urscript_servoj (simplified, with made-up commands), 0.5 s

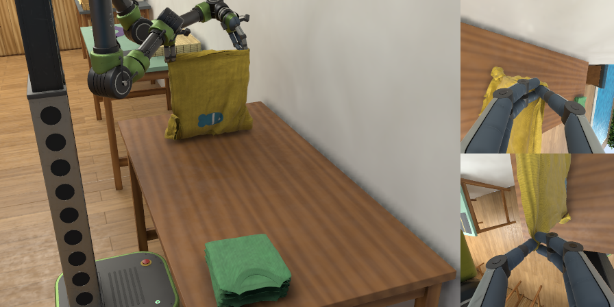R joints -43 -8 124 44 -63 132, 328 156 356, 9 46 -89, -1 -89 -46, 0, tips 0 -9 146, 12 5 147, -12 5 146. L joints 13 20 85 76 -94 90, 635 159 357, 28 -54 -80, 0 -83 56, 0, tips 0 6 146, 12 -5 148, -12 -4 148. Torso joints 844. Base. Camera -47 -1770 876, 27 86 -43, 95 -31 -3
right: servoj([-0.7540, -0.1453, 2.1579, 0.7713, -1.0984, 2.3062])
right: rq_move(255)
right: set_thumb([0.000, -0.009, 0.146])
right: set_index([0.012, 0.005, 0.147])
right: set_middle([-0.012, 0.005, 0.146])
left: servoj([0.2305, 0.3495, 1.4795, 1.3250, -1.6462, 1.5767])
left: rq_move(255)
left: set_thumb([0.000, 0.006, 0.146])
left: set_index([0.012, -0.005, 0.148])
left: set_middle([-0.012, -0.004, 0.148])
set_torso([0.844])
set_base([0.000, 0.000, 0.0000])

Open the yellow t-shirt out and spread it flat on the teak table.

right: servoj([-0.6920, -0.1243, 2.1050, 0.7561, -1.1814, 2.2528])
right: set_thumb([0.000, 0.006, 0.139])
right: set_index([0.012, -0.006, 0.142])
right: set_middle([-0.012, -0.006, 0.141])
left: servoj([0.1525, 0.3853, 1.3941, 1.2267, -1.5725, 1.5285])
left: rq_move(254)
left: set_thumb([0.000, -0.011, 0.138])
left: set_index([0.012, 0.011, 0.141])
left: set_middle([-0.012, 0.010, 0.141])
set_base([0.000, 0.000, -0.0003])
